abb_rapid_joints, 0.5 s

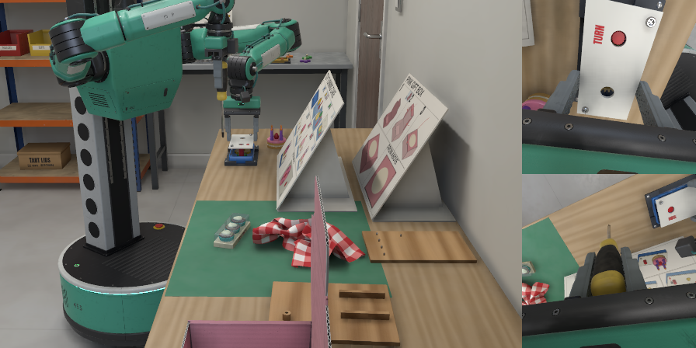R joints 111 35 -90 85 106 -104 -152, 630 -200 267, 0 -1 -100, -39 92 0, 29. L joints 98 16 -99 96 97 -82 24, 549 -15 61, 0 0 -100, -82 -58 0, 69. Torso joints 467. Base. Camera 1679 -1422 582, -57 75 -34, 80 60 -1
T_ROB_R: MoveAbsJ [110.6,35.4,-89.6,84.9,105.5,-103.8,-151.9], vmax, fine, tool0;
T_ROB_R: g_MoveTo 28.8;
T_ROB_L: MoveAbsJ [98.4,16.0,-99.5,96.2,97.3,-82.2,24.2], vmax, fine, tool0;
T_ROB_L: g_MoveTo 69.0;
Set_torso [467.2];
Set_base [0.0,0.0,0.0];

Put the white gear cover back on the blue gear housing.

T_ROB_R: MoveAbsJ [110.6,35.5,-89.6,85.0,105.5,-103.8,-151.8], vmax, fine, tool0;
T_ROB_R: g_MoveTo 0.9;
T_ROB_L: MoveAbsJ [96.2,15.9,-100.5,96.3,94.9,-80.7,24.6], vmax, fine, tool0;
T_ROB_L: g_MoveTo 59.3;
Set_torso [468.1];
Set_base [-0.1,0.2,0.0];
